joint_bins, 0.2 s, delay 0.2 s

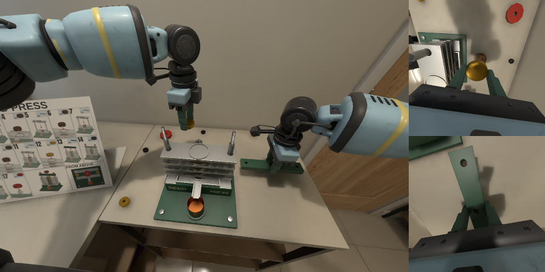R joints 125 42 -101 104 -86 83 -28, 503 -198 56, 0 0 -100, 100 -1 0, 36. L joints 143 19 -107 80 114 -87 136, 553 94 189, 0 1 -100, 98 -18 0, 46. Torso joints 398. Base. Head 5 42. Camera 201 7 449, 74 7 -67, 9 -100 0

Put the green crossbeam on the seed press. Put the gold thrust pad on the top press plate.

128 128 128 128 128 128 128 50 136 129 129 150 134 133 147 84 129 128 128 128 128 128
